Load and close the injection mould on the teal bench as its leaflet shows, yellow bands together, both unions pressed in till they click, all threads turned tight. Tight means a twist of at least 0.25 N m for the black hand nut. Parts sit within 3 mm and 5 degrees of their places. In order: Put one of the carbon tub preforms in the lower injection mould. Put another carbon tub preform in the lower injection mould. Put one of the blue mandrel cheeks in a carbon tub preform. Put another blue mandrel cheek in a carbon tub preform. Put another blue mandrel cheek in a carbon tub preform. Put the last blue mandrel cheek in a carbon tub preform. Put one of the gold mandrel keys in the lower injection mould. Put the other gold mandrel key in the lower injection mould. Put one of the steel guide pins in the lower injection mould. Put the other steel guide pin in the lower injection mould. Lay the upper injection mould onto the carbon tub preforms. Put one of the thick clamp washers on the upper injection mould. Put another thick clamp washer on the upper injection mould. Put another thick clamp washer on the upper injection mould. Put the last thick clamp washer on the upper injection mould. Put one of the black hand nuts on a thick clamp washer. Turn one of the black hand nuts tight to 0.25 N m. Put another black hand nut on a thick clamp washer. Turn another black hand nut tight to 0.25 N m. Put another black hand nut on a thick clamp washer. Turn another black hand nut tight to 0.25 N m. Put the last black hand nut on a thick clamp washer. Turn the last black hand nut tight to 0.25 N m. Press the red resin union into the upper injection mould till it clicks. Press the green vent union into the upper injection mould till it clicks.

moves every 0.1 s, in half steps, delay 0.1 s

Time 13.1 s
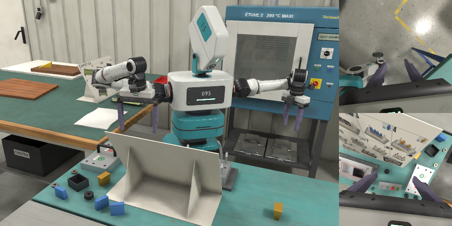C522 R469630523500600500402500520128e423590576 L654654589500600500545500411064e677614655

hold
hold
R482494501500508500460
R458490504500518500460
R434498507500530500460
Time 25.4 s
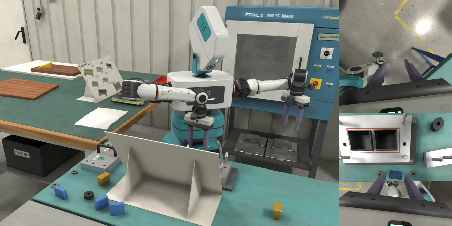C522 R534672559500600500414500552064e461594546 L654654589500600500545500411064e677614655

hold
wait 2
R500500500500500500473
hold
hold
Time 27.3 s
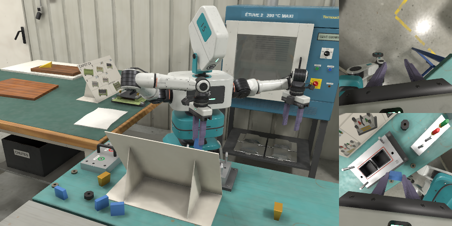C522 R534656549498600496468503595047e460583551 L654654589500600500545500411064e677614655

R499496430490572498500e508492502
R500502428492566496500e510496500
R499510438494552496500
R498516458494534498500
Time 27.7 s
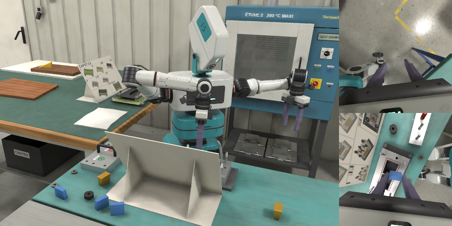C522 R533655534497600492521508597047e462581552 L654654589500600500545500411064e677614655

R499516478496518500500
R500508492
hold
hold
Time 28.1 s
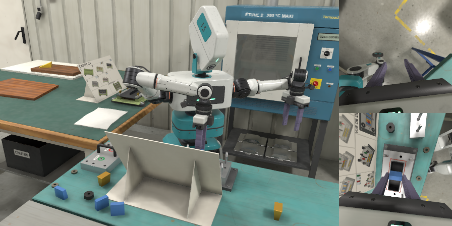C522 R533658528496599491537510592047e463582551 L654654589500600500545500411064e677614655

R500506500
R502512500
R502510502
R502504504
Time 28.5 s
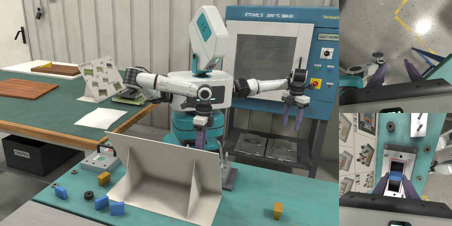C522 R534659528496599490537510592047e463583551 L654654589500600500545500411064e677614655

R500506504
R500508500
R498512496510500496500
R498514494518500493500
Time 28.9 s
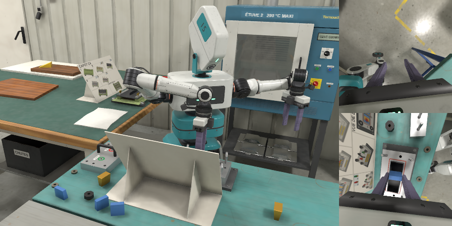C522 R534661529496600491537510592047e463583550 L654654589500600500545500411064e677614655

R498520494514500493500
R500524496
R502524500
R502520500
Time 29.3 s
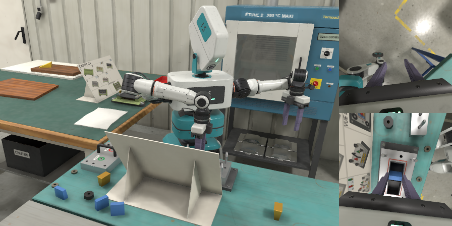C522 R533666527500600500537500593047e462588548 L654654589500600500545500411064e677614655

R500510500
R500502500
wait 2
R500502500500500500516
hold
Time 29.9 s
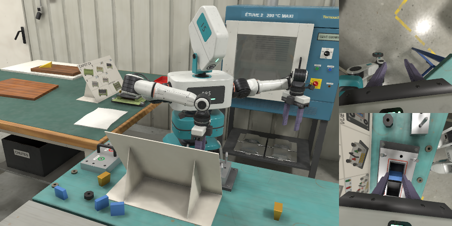C522 R533668528500600499537500593047e462589548 L654654589500600500545500411064e677614655

hold
R500500500
R500490500
R500476500
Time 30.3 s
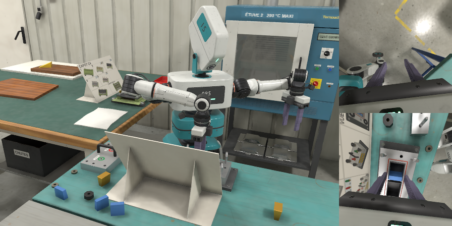C522 R533668528500600499537500593063e462589548 L654654589500600500545500411064e677614655

R500456500500504500500
R498438500500508502500
R490422498500514500500e497464520
R478408495500518500500
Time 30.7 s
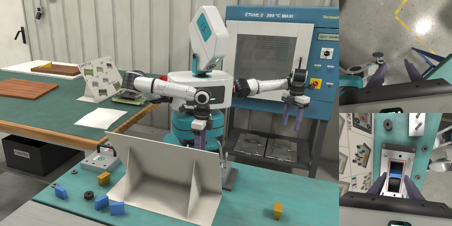C522 R533659528500600499540501592063e462586549 L654654589500600500545500411064e677614655

R456408490500522500500
R435422485502524500500
R415444480502528500500
R403468477500530502500
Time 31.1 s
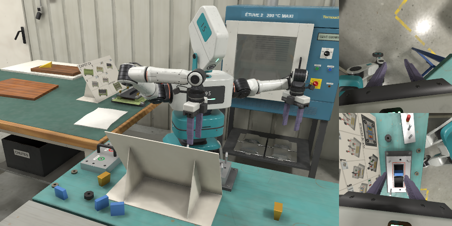C522 R524640525500600500554500584063e455579556 L654654589500600500545500411064e677614655

R397486475500530502500e436510531
R395496475500532502500e438514533
R393498475500534500500e440520531
R393500475500534500500e446524529
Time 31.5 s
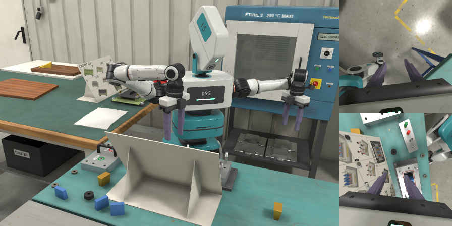C522 R502635520500600500572500569063e441582562 L654654589500600500545500411064e677614655

R395500477500536502500e452524530
R395500481500536502500e456524530
R393500483500536502500e458524530
R393500487500538502500e463524528
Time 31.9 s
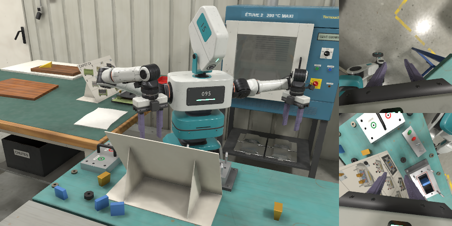C522 R479635515501600500588500547063e430587569 L654654589500600500545500411064e677615655

R392500489500538502500e464524530
R392500491500538502500
R392500495500538502500
R390500499500538502500
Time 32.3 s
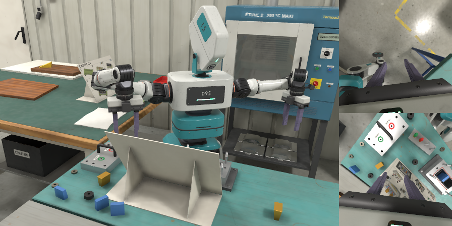C522 R455635513501600500598499520063e422593576 L654654589500600500545500411064e677614655

R390500501500536502500
R392500505500536502500
R394500507500536502500
R391498511500536502500
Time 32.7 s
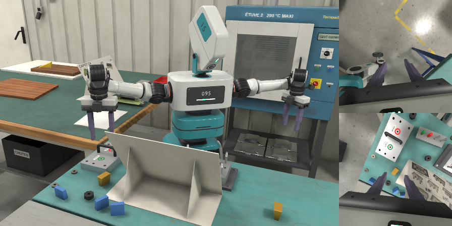C522 R431635513501600500600499492063e417598581 L654654589500600500545500411064e677614655

R391498511500534502500e493500516
R393500513500532502500
R393500513500530502500
R391504515500528502500
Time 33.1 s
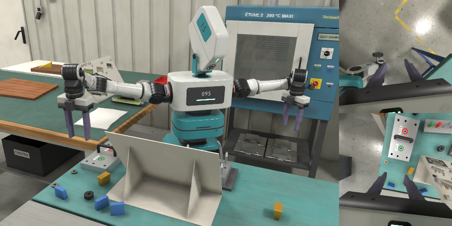C522 R408635516501600500594499466063e415600584 L654654589500600500545500411064e677615655

R393514513500526504500
R399528511500526504500
R416548508500522504500
R438566505500518504500
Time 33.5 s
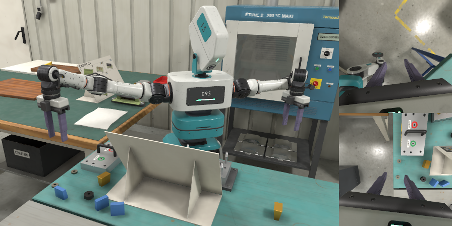C522 R385639520501600500585499447063e416599582 L654654589500600500545500411064e677615655

R460566502500514502500
R480552501500510502500
R494532498
hold
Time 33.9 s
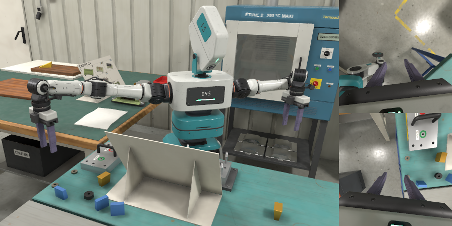C522 R376652521501600501578500438063e415604581 L654654589500600500545500411064e677615655

R500502498498500500500
hold
hold
B505500505
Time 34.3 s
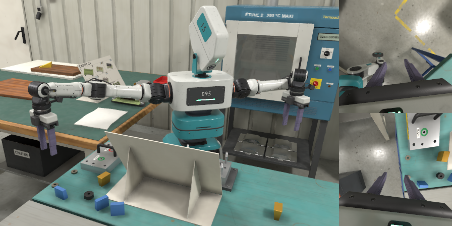C522 R375654521500600500578500438063e414605582 L654654589500600500545500411064e677615655

B517500518
B531501533
R504500492 B539502542
L502502498 B537501539
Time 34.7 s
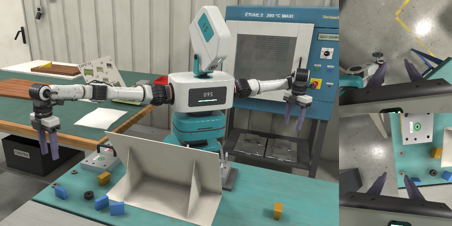C522 R383654506501600499581499442063e419605570 L658654589500600500550500413064e678615655

B524500525
hold
R494500508
hold
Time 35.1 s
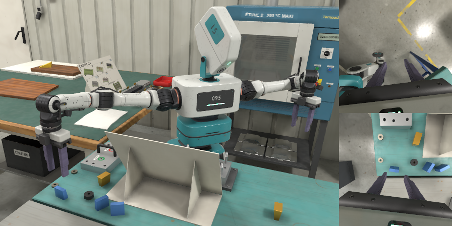C522 R398654482500600501586500449063e429605549 L665654587500600501557501418064e679615656

hold
hold
hold
L500500500
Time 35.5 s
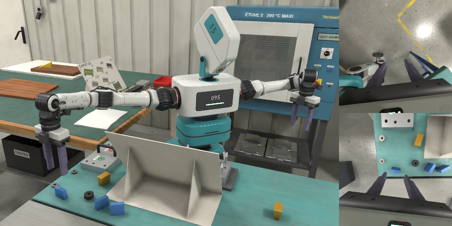C522 R397654484500600500586500448063e428605550 L665654588500600500556500417064e679615656

hold
hold
hold
R500518500
R502538500
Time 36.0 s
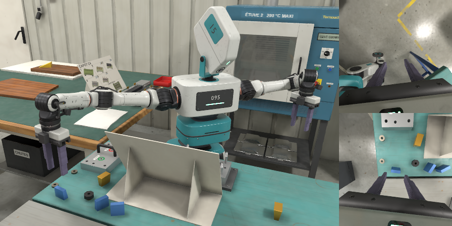C522 R397654484500600500586500448063e428605550 L665654588500600500556500417064e679615656

R502552500
R502556498
R502550498
R500536500
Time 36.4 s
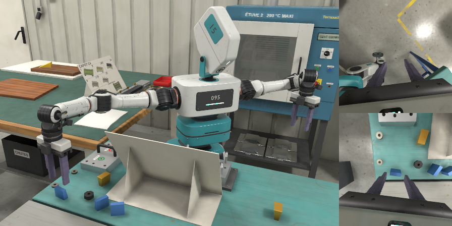C522 R398666484500600500586500448063e426610552 L665654588500600500556500417064e679615656

R500518500
hold
hold
hold
R500512500
